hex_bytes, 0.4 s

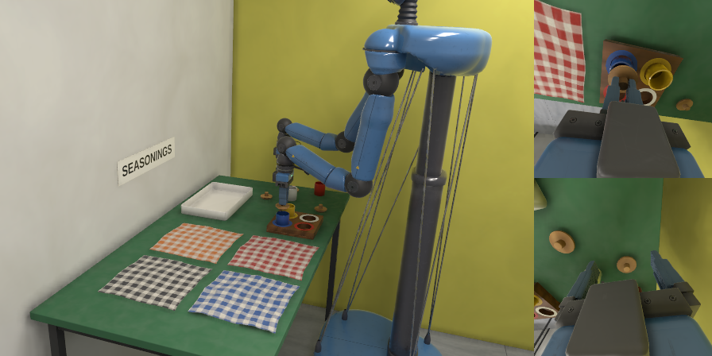R 104 714 2280, 0 100 0, 29 0 96, 94. L 93 691 1813, 0 100 0, 29 0 96, 16. Base. Camera 1614, 1 31 95, 100 -4 0

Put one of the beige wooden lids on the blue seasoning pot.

8008008008008008000007D17E186E800800800E63800800800
